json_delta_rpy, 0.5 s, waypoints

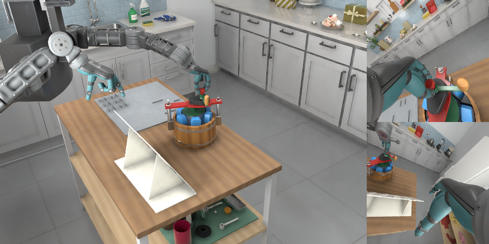R 399 -401 493, 0 0 -100, 98 18 0, 72, tips 15 -12 123, 16 105 124, 7 44 75, -10 40 66. L 697 94 273, 0 0 -100, -70 -71 0, 26, tips 15 -26 125, 24 -68 125, 7 -67 126, -10 -40 66. Base. Camera 783 -1483 1035, -10 85 -51, 99 8 -6

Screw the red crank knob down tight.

{"right": {"position": {"x": 0.0, "y": 0.0, "z": -0.2}, "grip": 0.74, "thumb": {"thumb_x": -0.3, "thumb_y": 0.3, "thumb_z": -0.3}, "index": {"index_x": 0.1, "index_y": 0.2, "index_z": 0.0}, "middle": {"middle_x": 0.0, "middle_y": 0.1, "middle_z": -0.2}, "ring": {"ring_x": 0.0, "ring_y": 0.2, "ring_z": -0.6}}, "left": {"position": {"x": 0.0, "y": -0.1, "z": -0.1}, "grip": 0.09, "thumb": {"thumb_x": 1.3, "thumb_y": -22.5, "thumb_z": -6.7}, "index": {"index_x": -1.9, "index_y": 10.8, "index_z": -2.8}, "middle": {"middle_x": -1.1, "middle_y": 10.7, "middle_z": -4.6}, "ring": {"ring_x": 0.0, "ring_y": 0.0, "ring_z": -4.1}}}
